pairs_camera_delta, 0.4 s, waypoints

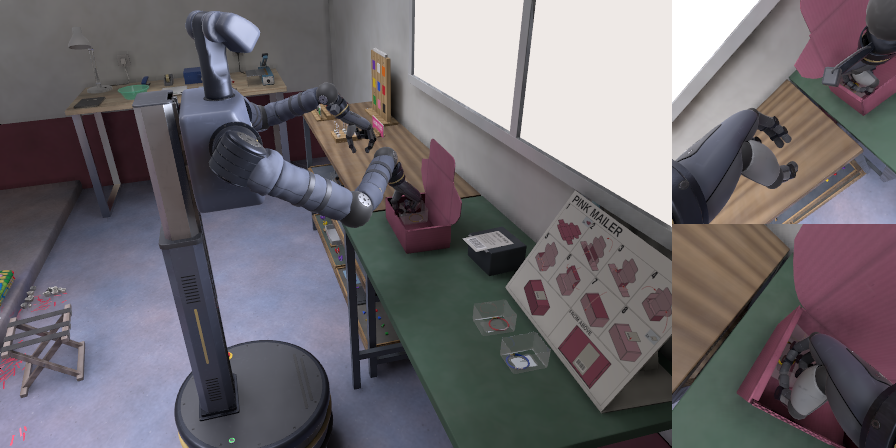R 221 -27 1704, -15 89 44, 97 5 22, 0, tips 18 38 106, 21 51 107, 6 45 64, -10 42 57, -22 42 52. L 86 -260 1799, 5 88 47, -100 8 -3, 29, tips 15 -24 124, 23 -69 125, 7 -69 125, -10 -40 66, -22 -39 59. Base. Camera 1601, -6 -88 -47

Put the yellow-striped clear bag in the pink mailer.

R: position x=+0 y=+0 z=+0 grip=+9 thumb thumb_x=+0 thumb_y=-9 thumb_z=+1 index index_x=-3 index_y=+13 index_z=+1 middle middle_x=+0 middle_y=-1 middle_z=+11 ring ring_x=+0 ring_y=-1 ring_z=+7 little little_x=+1 little_y=-2 little_z=+5 | L: position x=+0 y=+0 z=+0 thumb thumb_x=+0 thumb_y=+0 thumb_z=+0 index index_x=+0 index_y=+0 index_z=+0 middle middle_x=+0 middle_y=+0 middle_z=+0 ring ring_x=+0 ring_y=+0 ring_z=+0 little little_x=+0 little_y=+0 little_z=+0 | base forward=+0 left=+0 turn_left=+0.0
